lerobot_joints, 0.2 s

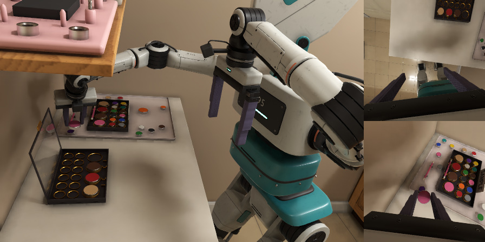R joints 96 32 -102 55 -107 95 110, 612 -412 77, 2 -46 -89, -100 -3 0, 42. L joints 126 25 -79 109 -50 101 -89, 290 64 293, 0 0 -100, 0 -100 0, 128. Torso joints 302. Base. Camera 713 643 683, -40 -78 -49, -91 40 11
{"right_j1.pos": 95.5, "right_j2.pos": 31.6, "right_j3.pos": -102.5, "right_j4.pos": 54.7, "right_j5.pos": -106.6, "right_j6.pos": 94.6, "right_j7.pos": 110.5, "right_grip.pos": 33, "left_j1.pos": 126.1, "left_j2.pos": 25.2, "left_j3.pos": -79.4, "left_j4.pos": 109.1, "left_j5.pos": -49.8, "left_j6.pos": 101.5, "left_j7.pos": -88.8, "left_grip.pos": 100, "t1.pos": 302.2, "forward.pos": 0.0, "left.pos": 0.0, "turn_left.pos": 0.0}

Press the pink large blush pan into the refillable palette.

{"right_j1.pos": 96.9, "right_j2.pos": 32.1, "right_j3.pos": -102.0, "right_j4.pos": 64.3, "right_j5.pos": -104.7, "right_j6.pos": 96.9, "right_j7.pos": 115.8, "right_grip.pos": 28, "left_j1.pos": 126.1, "left_j2.pos": 25.3, "left_j3.pos": -79.4, "left_j4.pos": 109.1, "left_j5.pos": -49.9, "left_j6.pos": 101.4, "left_j7.pos": -88.8, "left_grip.pos": 100, "t1.pos": 302.1, "forward.pos": 0.0, "left.pos": -0.1, "turn_left.pos": 0.0}
